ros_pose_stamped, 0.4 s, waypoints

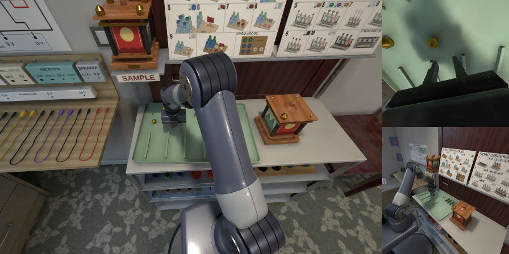R 524 198 37, 0 -1 -100, 2 -100 1, 37. Base. Camera 17 151 691, 62 -4 -78, -6 -100 0
pose: {position: {x: 0.5244, y: 0.1976, z: 0.0374}, orientation: {x: 1.000, y: 0.008, z: -0.001, w: 0.005}}
gripper: {position: 0.0372}
base: {forward: 0.0000, left: 0.0000, turn_left: 0.000}

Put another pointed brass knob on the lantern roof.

pose: {position: {x: 0.5270, y: 0.2115, z: 0.0325}, orientation: {x: 1.000, y: 0.030, z: -0.001, w: 0.001}}
base: {forward: -0.0001, left: -0.0008, turn_left: 0.000}
